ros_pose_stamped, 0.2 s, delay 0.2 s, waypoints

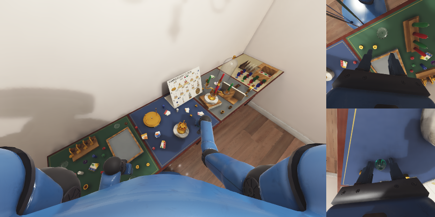R 564 -338 796, 29 -8 -95, 28 96 0, 46. L 178 217 965, 0 0 -100, 0 100 0, 47. Base. Head -1 54. Camera 103 -1 1717, 58 -1 -81, -1 -100 0
right_pose: {position: {x: 0.5639, y: -0.3382, z: 0.7958}, orientation: {x: 0.138, y: 0.979, z: -0.019, w: 0.151}}
right_gripper: {position: 0.0458}
left_pose: {position: {x: 0.1778, y: 0.2165, z: 0.9646}, orientation: {x: 0.000, y: 1.000, z: 0.001, w: 0.000}}
left_gripper: {position: 0.0468}
base: {forward: 0.0000, left: 0.0000, turn_left: 0.000}
head: {pan: -0.010, tilt: 0.950}

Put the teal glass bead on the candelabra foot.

right_pose: {position: {x: 0.5639, y: -0.3387, z: 0.7964}, orientation: {x: 0.140, y: 0.978, z: -0.017, w: 0.152}}
right_gripper: {position: 0.0259}
left_pose: {position: {x: 0.1772, y: 0.2162, z: 0.9647}, orientation: {x: 0.000, y: 1.000, z: 0.001, w: 0.000}}
base: {forward: -0.0001, left: -0.0003, turn_left: 0.000}
head: {pan: 0.003, tilt: 0.952}
